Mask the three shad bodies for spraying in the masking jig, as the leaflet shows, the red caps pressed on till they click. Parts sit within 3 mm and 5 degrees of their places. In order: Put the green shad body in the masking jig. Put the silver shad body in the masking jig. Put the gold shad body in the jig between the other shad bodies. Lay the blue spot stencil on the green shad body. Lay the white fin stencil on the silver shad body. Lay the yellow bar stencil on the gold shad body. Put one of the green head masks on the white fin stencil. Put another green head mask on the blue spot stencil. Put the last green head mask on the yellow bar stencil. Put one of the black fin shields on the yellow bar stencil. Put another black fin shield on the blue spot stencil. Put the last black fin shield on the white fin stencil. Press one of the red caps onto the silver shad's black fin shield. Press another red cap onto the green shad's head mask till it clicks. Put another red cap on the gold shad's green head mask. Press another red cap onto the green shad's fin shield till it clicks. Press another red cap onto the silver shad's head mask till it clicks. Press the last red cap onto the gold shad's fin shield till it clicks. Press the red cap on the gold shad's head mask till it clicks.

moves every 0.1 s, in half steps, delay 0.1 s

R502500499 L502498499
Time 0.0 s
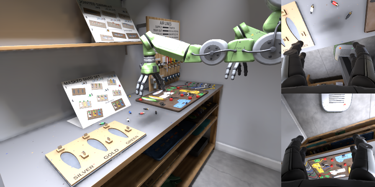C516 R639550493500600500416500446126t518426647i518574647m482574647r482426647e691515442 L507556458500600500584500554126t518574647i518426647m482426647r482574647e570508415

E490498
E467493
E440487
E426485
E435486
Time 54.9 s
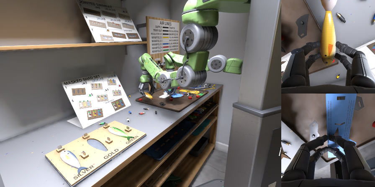C516 R542585532500600500596500527000t518494646i518507646m482504645r482495645e608529489 L499585534500600500407500464036t519526646i518473646m482473646r482526646e535547471

B482533571
B481535577
B481537579
B480537580
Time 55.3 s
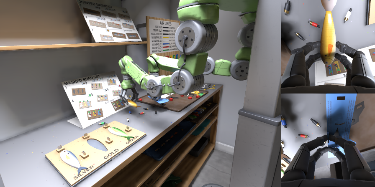C516 R511585503500600500589500546000t518494646i518507646m482504645r482495645e586529476 L468585496500600500416500446036t519526646i518473646m482473646r482526646e518547443

B480536579
B481534575
B483532569
R506498503 B486528560
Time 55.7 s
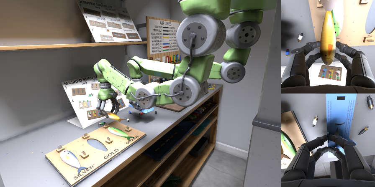C516 R486585466500600501577499564000t518494646i518507646m482504645r482495645e564529456 L446585450500600500430500428036t519526646i518473646m482473646r482526646e505547409

B488524551
B491518539
B494512527
Lt500478492r500469487 B497506514
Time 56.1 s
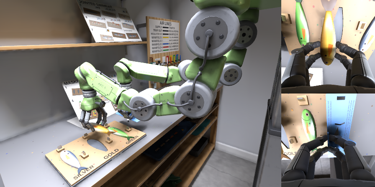C516 R475585441500600501567499574000t518494646i518507646m482504645r482495645e553529440 L437585419500600500441500420036t519526646i518473646m482473646r482526646e501547385

hold
hold
hold
hold
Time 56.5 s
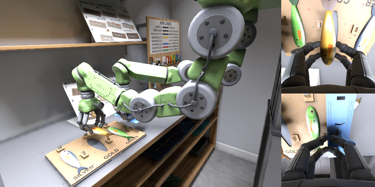C516 R474585439500600500566500575000t518494646i518507646m482504645r482495645e551529438 L437585417500600500442500419037t519526646i518473646m482473646r482526646e501547381

hold
L505506479500510500500
L509516467500518500500e510514483
L509526471500514500500e513514484
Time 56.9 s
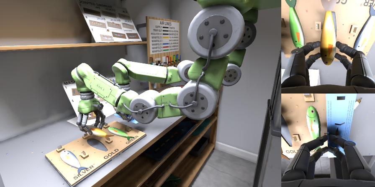C516 R474585438500600501566499575000t518494646i518507646m482504645r482495645e551529438 L437586414500600500438500421037t519526646i518473646m482473646r482526646e501547380

L506528488500506500500e509510491
L503520498e502506499
hold
hold
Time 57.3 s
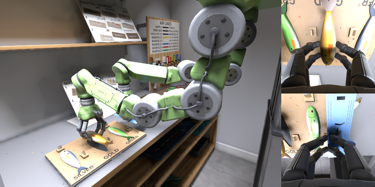C516 R474585439500600501566500575000t518494646i518507646m482504645r482495645e551529438 L437591411501600500435500424037t519526646i518473646m482473646r482526646e503550378

hold
L506502501500500503500
L507508503
L505516504
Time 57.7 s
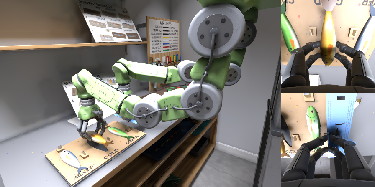C516 R474585439500600501566500575000t518494646i518507646m482504645r482495645e551529438 L438592412500600500435500424037t519526646i518473646m482473646r482526646e504550378

L503522500
L503522500
L503516500
L503510500
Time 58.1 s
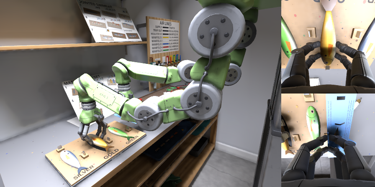C516 R474585439500600501566500575000t518494646i518507646m482504645r482495645e551529438 L438596412500600500435500424037t519526646i518473646m482473646r482526646e504553378

L503508500
L503508500
L503506500
L503506500
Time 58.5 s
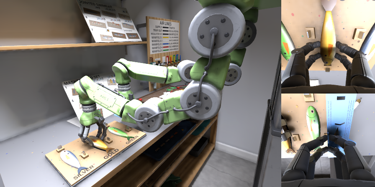C516 R474585439500600501566500575000t518494646i518507646m482504645r482495645e551529438 L438599412500600500435499424037t519526646i518473646m482473646r482526646e505554377

L503506500
L503504500
hold
hold
Lt500489497i500517495m500517495r500483495
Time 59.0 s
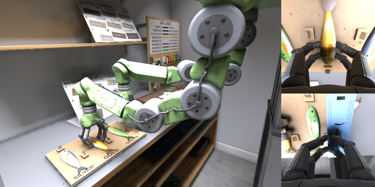C516 R474585439500600501566500575000t518494646i518507646m482504645r482495645e551529438 L438600412500600500435500424037t519526646i518473646m482473646r482526646e505554377

Lt500501500i500501500m500501500r500499500
Li500499500m500499500r500501500
Lt500501500i500498500m500498500r500501500
Lt500501500i500498500m500498500r500501500
Lt500502500i500497500m500497500r500502500
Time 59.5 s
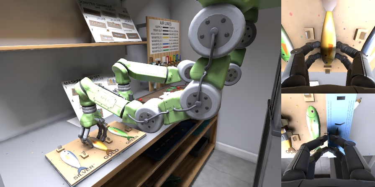C516 R474585439500600501566500575000t518494646i518507646m482504645r482495645e551529438 L438600412500600500435500424041t519528646i518472646m482471646r482529646e505554377

Lt500503500i500495500m500496500r500504500
Li500495500m500495500
Li500496500r500504500
Li500497500m500497500
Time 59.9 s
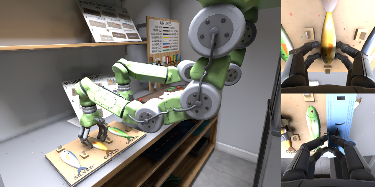C516 R474585439500600501566500575000t518494646i518507646m482504645r482495645e551529438 L438600412500600500435500424047t519531646i518468646m482468646r482531646e505554377

L503494500
L503482500
L503464500t500501500i500500501m500501501r500499500
L503446500i500501500r500499500
R489498491 L491438487t500502500i500501500
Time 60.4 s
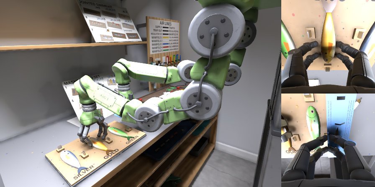C516 R474585439500600501566500575000t518494646i518507646m482504645r482495645e551529438 L438597412499600500435499424050t519531646i518466646m482466646r482533646e505553377

R462500470 L469442463i500501500
R438504453e432496480 L452460446e462460488
R425510445502498499500 L446480440
R436520454 L453494447
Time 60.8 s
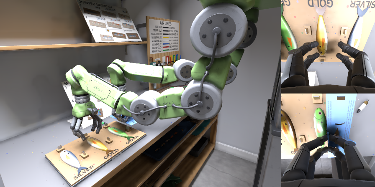C516 R467585434501600501566499575000t518494646i518507646m482504645r482495645e543528435 L432586406499600500435499424050t519533646i518467646m482467647r482533646e500546376

R462528470 L465496461500500500500
R486526488 L484496477
R500512497 L498494490
hold
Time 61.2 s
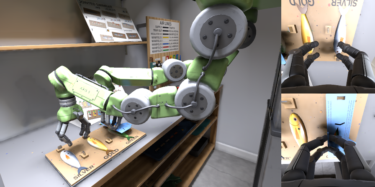C516 R457591427502600502565497576000t518494646i518507646m482504645r482495645e534526432 L424585397501600500435500424050t519533646i518467646m482467647r482533646e495543373

R504500502500500503500
R503500500
hold
hold
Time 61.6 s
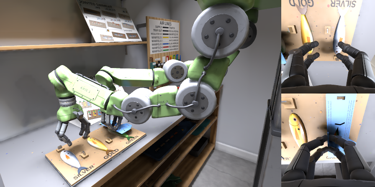C516 R457591427501600501565499576000t518494646i518507646m482504645r482495645e534527432 L424585397500600500435500424050t519533646i518467646m482467647r482533646e495543373

R503486500
R503478500
R502490499
R503512500
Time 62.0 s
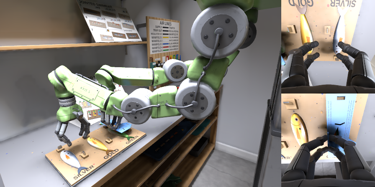C516 R457589427500600501565499576000t518494646i518507646m482504645r482495645e534526432 L424585397500600500435500424050t519533646i518467646m482467647r482533646e495543373

R503520500
R503516500
R503512500
R503512500
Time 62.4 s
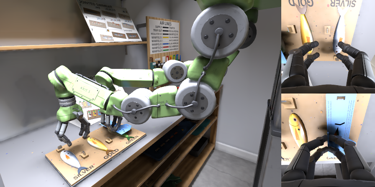C516 R457592427501600501565499576000t518494646i518507646m482504645r482495645e534527432 L424585397500600500435500424050t519533646i518467646m482467647r482533646e495543373

R503510500
R504512499
R503512500
R503512500
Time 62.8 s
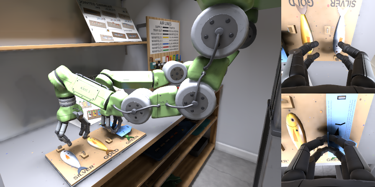C516 R457595427501600501565499576000t518494646i518507646m482504645r482495645e534528432 L424585397500600500435500424050t519533646i518467646m482467647r482533646e495543373

hold
hold
hold
hold
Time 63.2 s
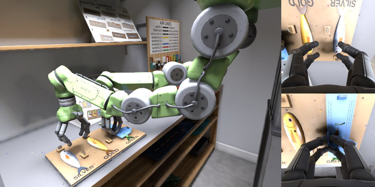C516 R457597427501600501565499576000t518494646i518507646m482504645r482495645e534529432 L424585397500600500435500424050t519533646i518467646m482467647r482533646e495543373

hold
Rt500511495i500483492m500485492r500515492 Lt500495500i500505500m500506499r500495500
Rt500499500i500499500m500499500r500501500 Lt500489500i500511500m500512499r500489500
Ri500501500m500501500r500499500 Lt500488500i500512500m500512500r500489500
Rt500499500i500501500m500501500r500499500 Lt500498500i500501500m500501500r500499500
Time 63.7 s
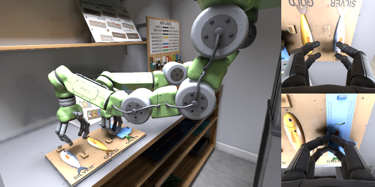C516 R457597427501600501565499576000t518492647i518508647m482506646r482493646e534529432 L424585397500600500435500424037t519526646i518473646m482474646r482526646e495543373

Rt500499499i500502499m500502499r500499499 Lt500494499i500510498m500510498r500490498
Rt500498499i500502499m500502499r500498499 Lt500498500i500502500m500502500r500498500
Rt500493499i500506499m500507500r500494500 Lt500496500i500504500m500504500r500496500
Rt500494500m500507501r500493501 Lt500495499i500506499m500506499r500494499
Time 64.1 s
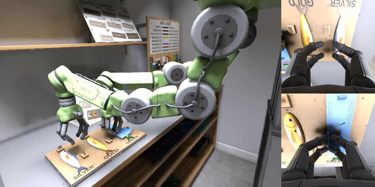C516 R457597427500600501565499576004t518490646i518511646m482508645r482492645e534529432 L424585397500600500435500424024t519520646i518480646m482481646r482520646e495543373

Rm500506501 Lt500487495i500519493m500519493r500481493
Rt500499501i500502501 Lt500499500i500502500m500502500r500498500
R504492502m500502501 Lt500504502i500495502m500494502r500505502
R504480502 Lm500489504
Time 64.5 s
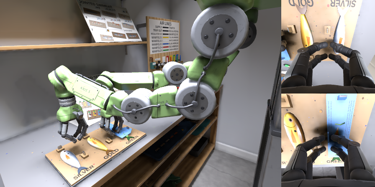C516 R457597427501600501565499576015t518485646i518516646m482514646r482485646e534529432 L424585397500600500435500424008t519514644i518489643m482490643r482510643e495543373

R506462508500506500500
R510446518500516500500
R519446541500540500500 L511498519500486500500
R528464571500566500500 L525498549500462500500
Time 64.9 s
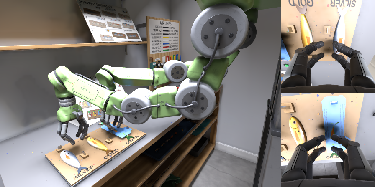C516 R458588429500600501571499570015t518485647i518516647m482515647r482485646e535527433 L424585397500600500435500424022t519519647i518481646m482481646r482519646e495543373

R537484594500586500500 L539498580500438500500
R540496602500592500500 L546498600500422500500
R540498602500594500500 L549498608500414500500
R537498598500594500500 L550498609500412500500
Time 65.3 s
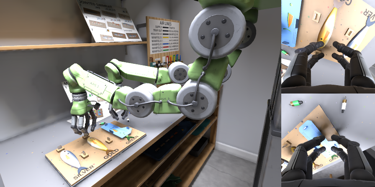C516 R464585448500600501598500518015t518485647i518516647m482515647r482485646e541531441 L431585414500600499476499403023t519519647i518481646m482481646r482519646e498541379

R536498597502592499500 L552498608501412502500
R538500596500592497500 L552498608503412500500e513478547
R537500598502592499500 L552498608503412500500e508476553
R539500600500592500500 L550498609502412499500e506470554
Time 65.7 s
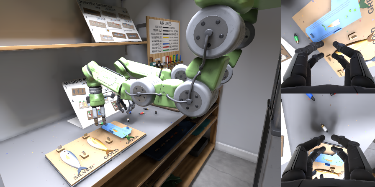C516 R472585468501600500588500453015t518485647i518516647m482515647r482485646e545535449 L441585436500600500538500407023t519519647i518481646m482481646r482519646e502536388

R537498598500592500500 L547498601500418500500e505468553
R539498597500592500500e504504527 L541498586501428502500e505474548
R538498596502590499500 L529496558503450500500
R538496596500590500500 L514498524503476500500
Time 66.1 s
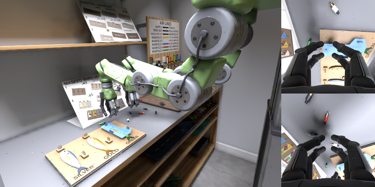C516 R479585489500600500540499408015t518485647i518516647m482515647r482485646e549538458 L450585456500600499581500441023t519519647i518481646m482481646r482519646e503530399

R533496589500586500500 L505498504
R530498577502576499500
R521498554502554499500 L500498497
R513498525
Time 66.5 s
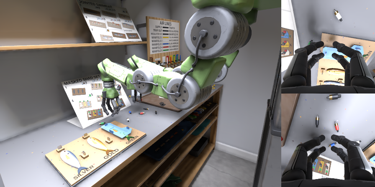C516 R486585506501600499483499401015t518485647i518516647m482515647r482485646e550538467 L451585458500600500584500446023t519519647i518481646m482481646r482519646e504528401

hold
hold
R500498497
hold
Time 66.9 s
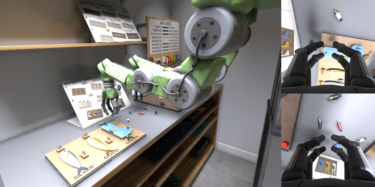C516 R486585508501600499478499403015t518485647i518516647m482515647r482485646e551538469 L451585458500600500584500446023t519519647i518481646m482481646r482519646e504529401

hold
L500498497
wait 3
B501497497
B503490489
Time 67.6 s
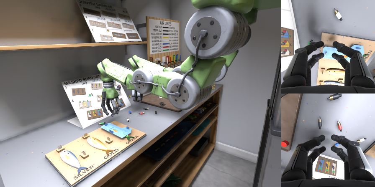C516 R486585508501600499478500402015t518485647i518516647m482515647r482485646e551538469 L451585458500600500584500446023t519519647i518481646m482481646r482519646e504529401

B506478477
B509466464
R507502510498502501500 B512456453
B513447443
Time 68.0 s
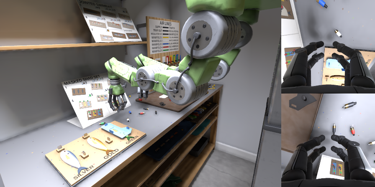C516 R499585525501600500470500404015t518485647i518516647m482515647r482485646e558538479 L460585477500600501580500439023t519519647i518481646m482481646r482519646e507529414

B514441436
L503498497 B515437433
B515436431
B515437432
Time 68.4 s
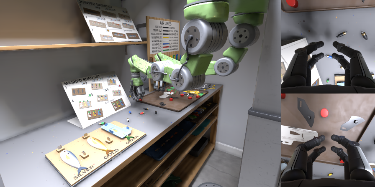C516 R537585563501600499453500412015t518485647i518516647m482515647r482485646e585538505 L489585524500600500567500426023t519519647i518481646m482481646r482519646e523529450

B514441435
B513446442
B512454450
B510464461
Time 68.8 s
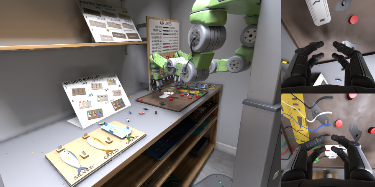C516 R580585592500600499438499422015t518485647i518516647m482515647r482485646e617538527 L526585562500600500553500415023t519519647i518481646m482481646r482519646e546529484

B507475472
R495496493 B503487486
hold
hold
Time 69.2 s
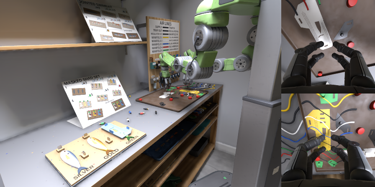C516 R597585601500600499432499426015t518485647i518516647m482515647r482485646e633538535 L542585575500600500547500412023t519519647i518481646m482481646r482519646e559529498

hold
hold
hold
hold
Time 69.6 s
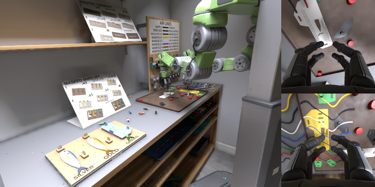C516 R596585600500600499433500426015t518485647i518516647m482515647r482485646e633538535 L540585574500600500547500412023t519519647i518481646m482481646r482519646e559529498

hold
hold
R497500496t500499500 L503500499500494500500
R493520497500498500500t500496500i500503500m500504500r500496501 L527514517500470500500
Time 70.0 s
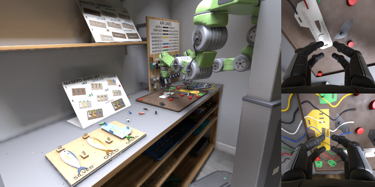C516 R597585601500600499433500426015t518485647i518516647m482515647r482485646e633538535 L541585574500600500547500412023t519519647i518481646m482481646r482519646e559529499

R488540497500496500500 L550530535500444500500
R490552497r500496500 L552548539500442500500
R496550500 L541556531502454501500
R499530497 L523540513502474501500
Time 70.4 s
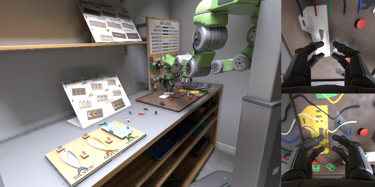C516 R595594601501600499434499425021t518481647i518519647m482519647r482482647e632541535 L549593581500600499574499432023t519519647i518481646m482481646r482519646e562527504

R500508496
hold
hold
hold
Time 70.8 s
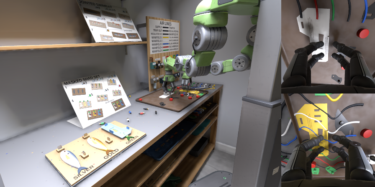C516 R594596600500600499434500425022t518481647i518519647m482519647r482481646e633543534 L551596582500600500579500438023t519519647i518481646m482481646r482519646e563528505

hold
L500500500
L500500500
hold
